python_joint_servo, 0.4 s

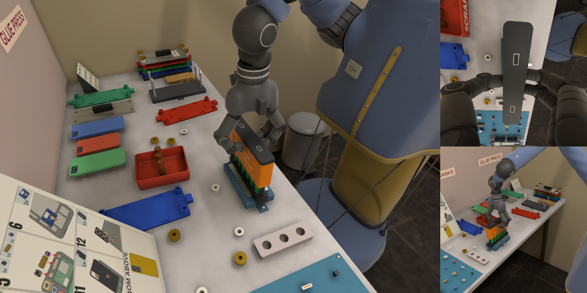R joints 133 8 -112 108 -61 37 12, 621 128 132, -2 0 -100, -100 1 2, 28, tips 0 -26 157, 15 24 160, -15 25 160. Torso joints 489. Camera 842 524 530, -26 -70 -66, -93 37 -2
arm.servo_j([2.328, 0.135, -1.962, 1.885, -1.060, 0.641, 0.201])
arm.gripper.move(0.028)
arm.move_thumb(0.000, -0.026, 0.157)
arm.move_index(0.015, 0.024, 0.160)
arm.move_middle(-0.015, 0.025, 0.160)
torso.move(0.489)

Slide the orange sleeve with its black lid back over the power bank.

arm.servo_j([2.295, 0.128, -1.981, 1.904, -1.035, 0.593, 0.222])
arm.gripper.move(0.013)
arm.move_thumb(0.000, -0.010, 0.150)
arm.move_index(0.015, 0.011, 0.154)
arm.move_middle(-0.015, 0.011, 0.154)
torso.move(0.490)
